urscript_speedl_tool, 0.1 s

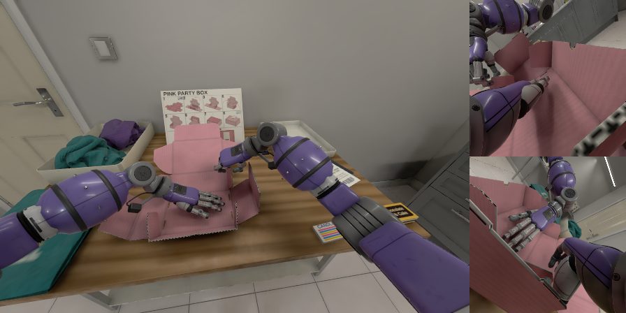R -21 385 437, -13 92 36, -99 -8 -14, 12, tips 17 27 106, 18 66 107, 6 44 74, -10 41 66. L -146 481 322, 6 100 3, -99 6 -13, 30, tips 56 -104 74, 27 -143 98, 4 -154 100, -17 -145 97. Base. Camera 462, 0 59 81, 100 0 0

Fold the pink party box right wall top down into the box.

speedl(in_tool([-0.001, 0.000, 0.022, 0.00, 0.00, 0.00]), a=5) # right
rq_move(222) # right
set_thumb([0.000, 0.000, 0.000]) # right
set_index([0.000, 0.000, 0.000]) # right
set_middle([0.000, 0.000, 0.000]) # right
set_ring([0.000, 0.000, 0.000]) # right
speedl(in_tool([0.000, 0.000, 0.000, 0.00, 0.00, 0.00]), a=5) # left
rq_move(215) # left
set_thumb([0.000, 0.000, 0.000]) # left
set_index([0.000, 0.000, 0.000]) # left
set_middle([0.000, 0.000, 0.000]) # left
set_ring([0.000, 0.000, 0.000]) # left
set_base([0.000, 0.000, 0.00])
